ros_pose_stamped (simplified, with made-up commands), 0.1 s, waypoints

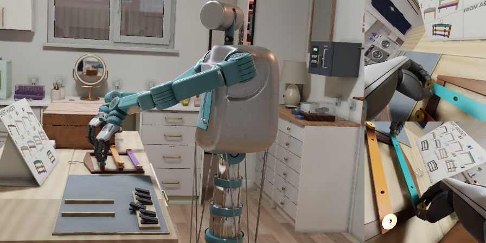R 565 -245 61, 0 0 -100, 76 65 0, 18, tips 15 29 124, 23 61 125, 7 62 125. L 538 72 62, 1 0 -100, -47 -88 -1, 17, tips 15 -30 124, 24 -62 126, 7 -62 125. Base. Camera 559 2048 530, -16 -97 -15, -99 16 5
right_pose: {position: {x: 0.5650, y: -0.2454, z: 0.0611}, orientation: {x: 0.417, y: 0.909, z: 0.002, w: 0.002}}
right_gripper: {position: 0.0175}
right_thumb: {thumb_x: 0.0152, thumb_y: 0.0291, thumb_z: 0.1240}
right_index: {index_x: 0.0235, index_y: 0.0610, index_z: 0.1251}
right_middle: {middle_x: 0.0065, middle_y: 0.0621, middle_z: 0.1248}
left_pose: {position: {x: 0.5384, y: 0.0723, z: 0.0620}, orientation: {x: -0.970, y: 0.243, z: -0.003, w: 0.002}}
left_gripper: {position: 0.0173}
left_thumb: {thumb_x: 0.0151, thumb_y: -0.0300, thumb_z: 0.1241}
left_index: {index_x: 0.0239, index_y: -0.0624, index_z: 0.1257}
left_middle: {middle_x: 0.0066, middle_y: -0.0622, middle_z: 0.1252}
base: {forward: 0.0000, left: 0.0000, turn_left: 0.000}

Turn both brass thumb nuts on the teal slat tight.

right_pose: {position: {x: 0.5656, y: -0.2459, z: 0.0620}, orientation: {x: 0.595, y: 0.803, z: -0.003, w: 0.001}}
right_gripper: {position: 0.0025}
right_thumb: {thumb_x: 0.0156, thumb_y: 0.0411, thumb_z: 0.1209}
right_index: {index_x: 0.0230, index_y: 0.0546, index_z: 0.1230}
right_middle: {middle_x: 0.0055, middle_y: 0.0552, middle_z: 0.1221}
left_pose: {position: {x: 0.5404, y: 0.0720, z: 0.0620}, orientation: {x: -0.894, y: 0.447, z: -0.001, w: 0.003}}
left_gripper: {position: 0.0033}
left_thumb: {thumb_x: 0.0162, thumb_y: -0.0412, thumb_z: 0.1205}
left_index: {index_x: 0.0230, index_y: -0.0567, index_z: 0.1233}
left_middle: {middle_x: 0.0064, middle_y: -0.0564, middle_z: 0.1231}
base: {forward: 0.0000, left: -0.0001, turn_left: 0.000}
